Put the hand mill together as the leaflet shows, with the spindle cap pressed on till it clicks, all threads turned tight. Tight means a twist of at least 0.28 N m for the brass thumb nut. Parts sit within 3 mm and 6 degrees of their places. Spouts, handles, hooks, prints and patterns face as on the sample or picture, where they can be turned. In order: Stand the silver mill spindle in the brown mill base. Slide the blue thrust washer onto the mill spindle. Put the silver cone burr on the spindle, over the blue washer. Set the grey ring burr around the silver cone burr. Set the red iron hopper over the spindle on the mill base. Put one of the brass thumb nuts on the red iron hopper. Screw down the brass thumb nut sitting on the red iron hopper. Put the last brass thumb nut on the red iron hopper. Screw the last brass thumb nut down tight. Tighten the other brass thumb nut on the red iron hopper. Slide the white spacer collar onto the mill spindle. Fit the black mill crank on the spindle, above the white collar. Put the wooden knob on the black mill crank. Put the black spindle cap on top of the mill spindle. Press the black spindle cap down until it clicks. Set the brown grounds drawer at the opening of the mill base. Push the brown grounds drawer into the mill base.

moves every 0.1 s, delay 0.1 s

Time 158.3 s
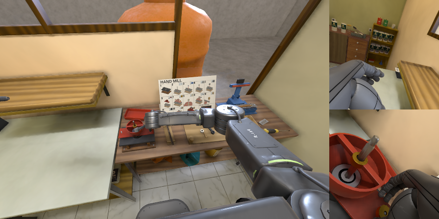C546 R479636346500600500466500594031t511517604i520560605m505560605r492534555l482533550e562580316 L386547301464556575590500544081t513510603i518411604m503411605r489410602l476412586e404493215 E491546

R531500516t501501500
R514499525
R487499517t499499500
R468499502
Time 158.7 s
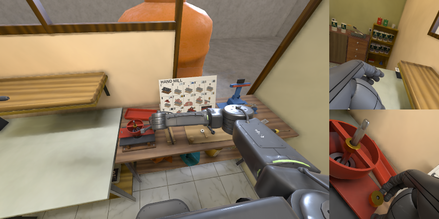C546 R486636348500600501466499594030t513519604i520562606m505560605r492534555l482533550e569578315 L386546301464556575590500544081t513510603i518411604m503411605r489410602l476412586e404493214 E491546

R471500483e474502503
R487499472t504503500e491503500
R514499480t506506500e516499498
R535499497t502503500e532497496
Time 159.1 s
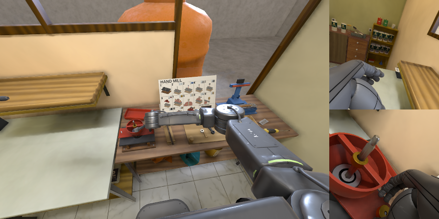C546 R479636346500600500466500594031t511516604i520560605m505560605r492534555l482533550e562579316 L386546301464556575590500544081t513510603i518411604m503411605r489410602l476412586e404493214 E491546

R531500516t500501500e525494498
R517500526
R504500523
hold
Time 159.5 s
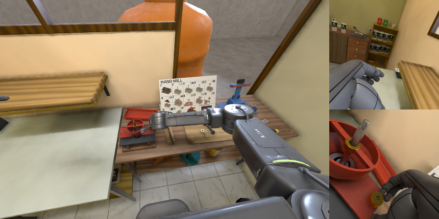C546 R486636348500600501466499594030t513519604i520561606m505560605r492534555l482533550e569578315 L386546301464556575590500544081t513510603i518411604m503411605r489410602l476412586e404493214 E491546

hold
hold
R501499500
hold
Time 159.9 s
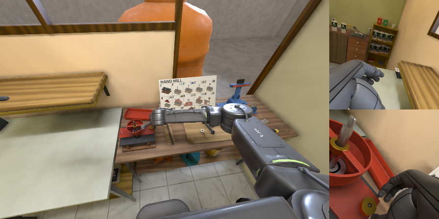C546 R486637352500600500466500594029t513519604i520560605m505560605r492534555l482533550e568578316 L386546301464556575590500544081t513510603i518411604m503411605r489410602l476412586e404493214 E491546

R499499498
R484499493
R471498486
R474499476
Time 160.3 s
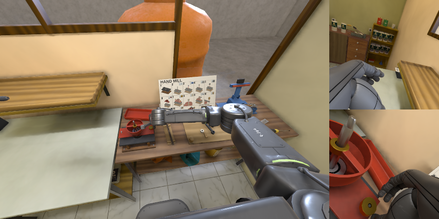C546 R485636351500600500466499594029t512519604i520560605m505560605r492534555l482533550e566578316 L386546301464556575590500544081t513510603i518411604m503411605r489410602l476412586e404493214 E491546

R487498470t507501500
R513499480500500500500t510505500e515500498
R533499497t503502500e531495497
R531500516t500501500e524492499
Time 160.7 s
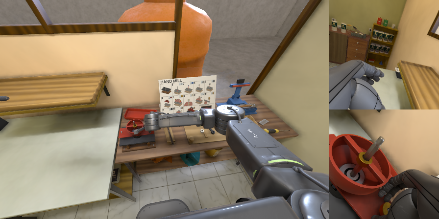C546 R481636344500600501466499594031t514518604i520560605m506563606r492534555l482533550e566579316 L386546301464556575590500544081t513510603i518411604m503411605r489410602l476412586e405493214 E491546

R515500525
R488500517t499500500
R468499502
R471499483
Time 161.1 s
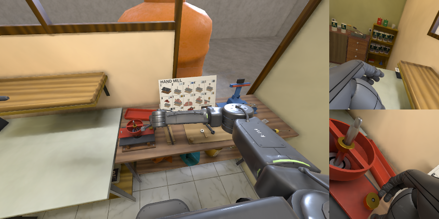C546 R485636350500600500466500594029t513518604i520561605m505560605r492534555l482533550e567578316 L386546301464556575590500544081t513510603i518411604m503411605r489410602l476412586e404493214 E491546

R487499472
R514499480t506506500e516500498
R534500497t502503500e531495497
R531499516t500501500
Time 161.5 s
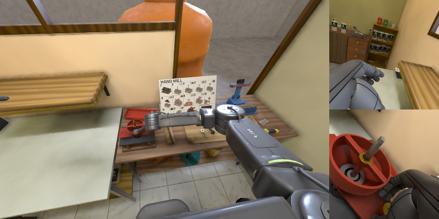C546 R480636344500600500466500594030t512518604i520560605m505561605r492534555l482533550e564579316 L386546302464556575590500544081t513510603i518411604m503411605r489410602l476412586e405493214 E491546

R514500525
R487500517
R468499501
R471499482
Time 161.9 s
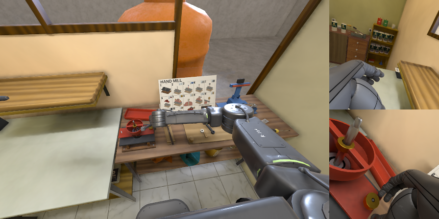C546 R485636350500600500466500594029t513519604i520561605m505560605r492534555l482533550e567578316 L386546301464556575590500544081t513510603i518411604m503411605r489410602l476412586e404493214 E491546

R487499472t504502500e491503500
R514500480t507506500
R534500497t502502500
R531500516
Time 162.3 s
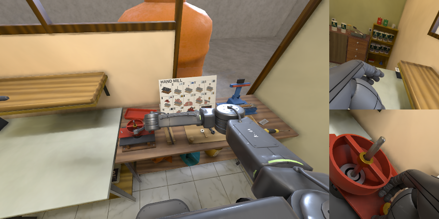C546 R481636344500600501466499594031t513518605i520560605m505563606r492534555l482533550e566579316 L386546301464556575590500544081t513510603i518411604m503411605r489410602l476412586e405493214 E491546

R514500525
R488499517
R468499502e467500505
R471499483
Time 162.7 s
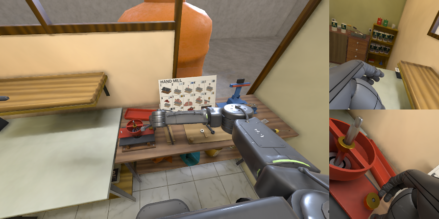C546 R485637350500600500466500594029t513518605i520561605m505560605r492534555l482533550e567578316 L386546301464556575590500544081t513510603i518411604m503411605r489410602l476412586e404493214 E491546

R487499472
R514499480t506506500
R535500497t502503500
R531500515t500501500
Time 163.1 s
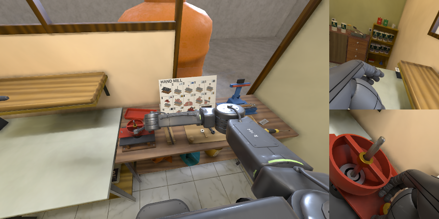C546 R481636344500600501466499594031t513518605i520560605m505563606r492534555l482533550e566579316 L386546301464556575590500544081t513510603i518411604m503411605r489410602l476412586e405493214 E491546

R514500525e506494501
R487500517e481496504
R468499502
R471499483
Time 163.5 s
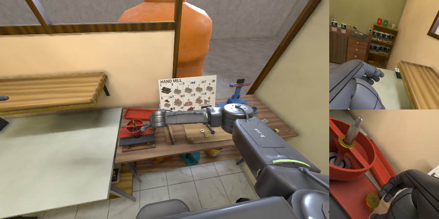C546 R483637350500600500466500594029t512518605i520560605m505560605r492534555l482533550e564578316 L386546301464556575590500544081t513510603i518411604m503411605r489410602l476412586e404492214 E491546

R487499472
R514499480t506506500
R534500497
R531500516t500501500e524493499
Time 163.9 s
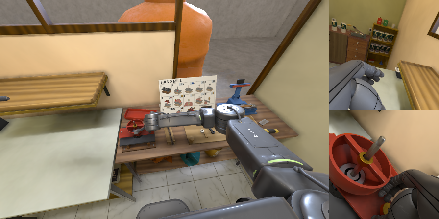C546 R480637344500600500466500594030t512518605i520560605m505561605r492534555l482533550e563579316 L386547301464556575590500544081t513510603i518411604m503411605r489410602l476412586e405493215 E491546

R514500525
R487499517
R468499501
R471499483
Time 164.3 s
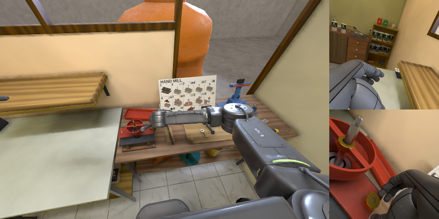C546 R483637350500600500466500594029t512518605i520560605m505560605r492534555l482533550e564578316 L386546301464556575590500544081t513510603i518411604m503411605r489410602l476412586e404493214 E491546

R487499472t504502500
R514499480t507506499e516499498
R534500497t502502499
R531500516
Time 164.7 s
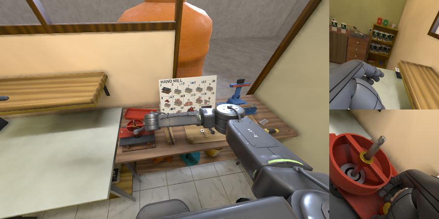C546 R480637344500600500466500594030t512518605i520560605m505561605r492534555l482533550e563579316 L386546301464556575590500544081t513510603i518411604m503411605r489410602l476412586e405493214 E491546

R517500526t499499500
R504499523
hold
R498499506
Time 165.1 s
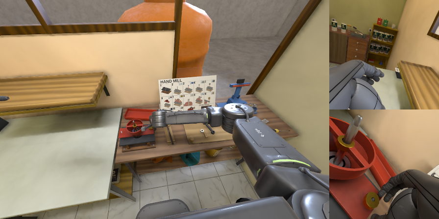C546 R486637351500600500466500594029t513518604i520560605m505560605r492534555l482533550e567577316 L386546301464556575590500544081t513510603i518411604m503411605r489410602l476412586e404493214 E491546

hold
hold
hold
R485499493
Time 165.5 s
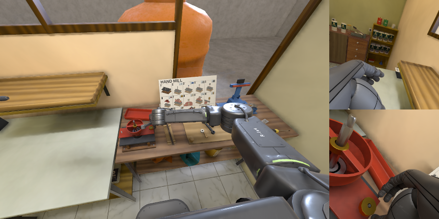C546 R486637352500600500466500594029t512518604i520560605m505560605r492534555l482533550e567577316 L386546301464556575590500544081t513510603i518411604m503411605r489410602l476412586e404493214 E491546

R471499486
R472499475e476504502
R487499469t506502501
R513499479t509506501
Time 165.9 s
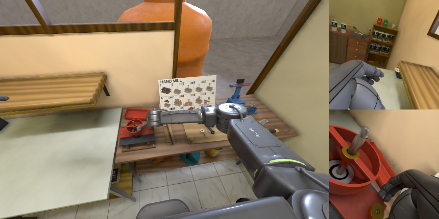C546 R479637348500600500466500594033t508514604i520560605m505560605r492534555l482533550e561578316 L386546301464556575590500544081t513510603i518411604m503411605r489410602l476412586e404493214 E491546

R534500497t503503500
R531500516t500501500
R515500525
R488500517e481497504
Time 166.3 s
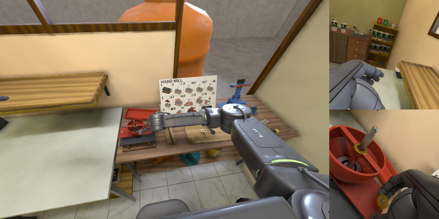C546 R485636346500600501466499594031t514519605i521564606m505562605r492534555l482533550e569578315 L386546301464556575590500544081t513510603i518411604m503411605r489410602l476412586e405493214 E491546

R468499502e467499505
R471499483
R486499472
R512499479t511505500
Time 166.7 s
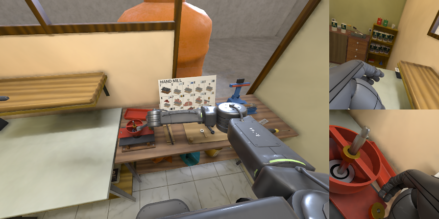C546 R479637348500600500466500594033t508515605i520560605m505560605r492534555l482533550e561578316 L386546301464556575590500544081t513510603i518411604m503411605r489410602l476412586e404493214 E491546

R534500496t503502500
R531500516
R515500525t499500500e506494501
R488499517e482496504
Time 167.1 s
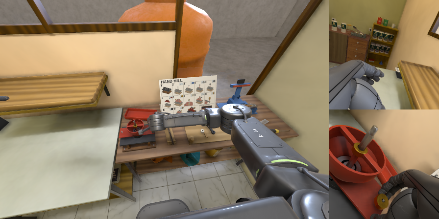C546 R485637346500600501466499594032t513518605i521564606m505562605r492534555l482533550e569578315 L386546301464556575590500544081t513510603i518411604m503411605r489410602l476412586e405493214 E491546

R468499502e467500505
R471499483e474504502
R487499472e492504500
R513498479t509506500
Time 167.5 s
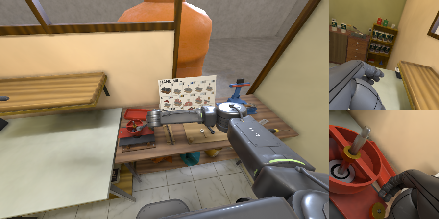C546 R479637348500600500466500594033t508515605i520560605m505560605r492534555l482533550e561578316 L386546301464556575590500544081t513510603i518411604m503411605r489410602l476412586e404493214 E491546

R534499496t503502500
R531499516t501501500
R518500527t499500500
R506500524
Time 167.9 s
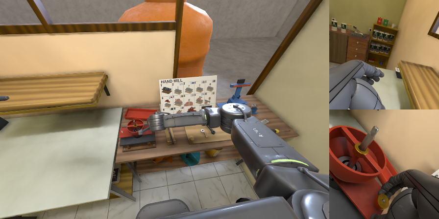C546 R485636345500600501466499594032t513518604i521564606m505563606r492534555l482533550e569577316 L386546301464556575590500544081t513510603i518411604m503411605r489410602l476412586e405493214 E491546

R499499515
hold
hold
hold
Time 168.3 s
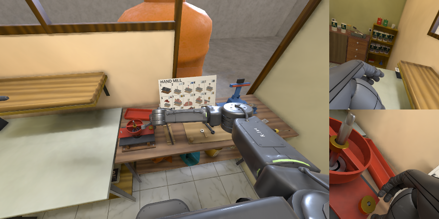C546 R486637352500600500466500594029t513518604i520560605m505560605r492534555l482533550e567577316 L386546301464556575590500544081t513510603i518411604m503411605r489410602l476412586e404493214 E491546

hold
R502493499t500497500i500503500m500503500
R506487500t500495500i500505500m500505500
R521486503500498500500e521487499
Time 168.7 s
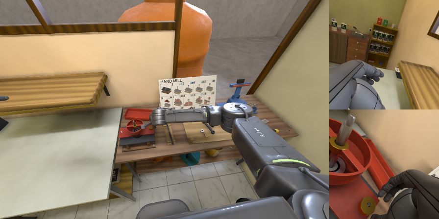C546 R486636352500600500466500594030t513518604i520561605m505560605r492534555l482533550e567577316 L386546301464556575590500544081t513510603i518411604m503411605r489410602l476412586e404493214 E491546

R540490506500496500500e538487494
R557498508500495500500e551488488
R568505509500494500500e557490482
R572509510500494500500e558491477
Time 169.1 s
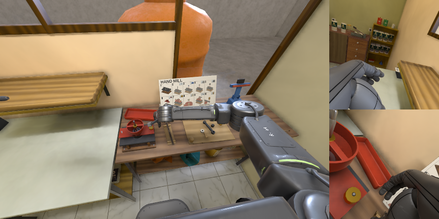C546 R495633353500600500463500593039t512514604i520565605m505565605r492534555l482533550e577574315 L386546301464556575590500544081t513510603i518411604m503411605r489410602l476412586e404493214 E491546

R574511510500493500500e556490474
R574512510500493500500
R574512510500493500500
R574511511500493500500
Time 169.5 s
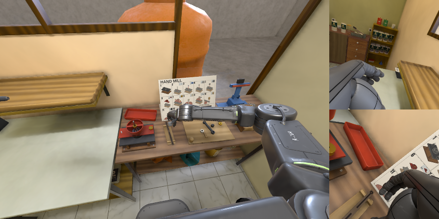C546 R519637357500600500456500590039t512514604i520565605m505565605r492534555l482533550e598570305 L386546301464556575590500544081t513510603i518411604m503411605r489410602l476412586e404493214 E491546

R574511511500493500500
R574511511500493500500
R574512511500493500500e526485478
R573511511500494500500
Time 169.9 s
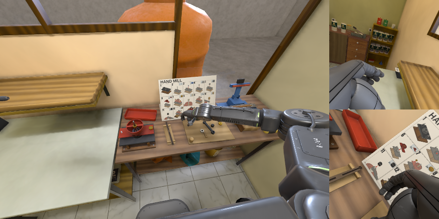C546 R539640360500600500450500586039t512514604i520565605m505565605r492534555l482533550e607568298 L386546302464556575590500544081t513510603i518411604m503411605r489410602l476412586e404493214 E491546

R574511511500494500500
R574511511500494500500
R574511511501493500500
R574511511501493500500
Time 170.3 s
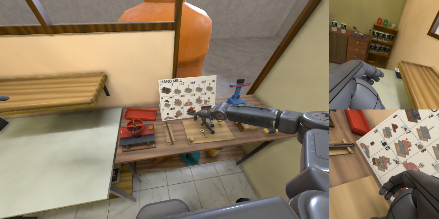C546 R562644364499600499444500583039t512514604i520565605m505565605r492534555l482533550e613564292 L386546302464556575590500544081t513510603i518411604m503411605r489410602l476412586e404493214 E491546

R573511511501493500500
R573511511501493500500
R572511510501492500500
R569511510501492500500
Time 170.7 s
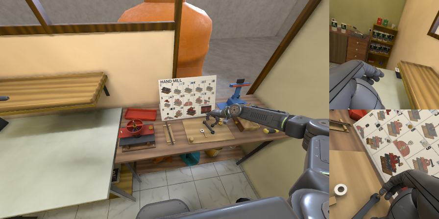C546 R585648368500600499438500579039t512514604i520565605m505565605r492534555l482533550e615568288 L386546302464556575590500544081t513510603i518411604m503411605r489410602l476412586e404493215 E491546

R565510509501493500500
R552508507501495500500
R538506504501496499500
R522503502
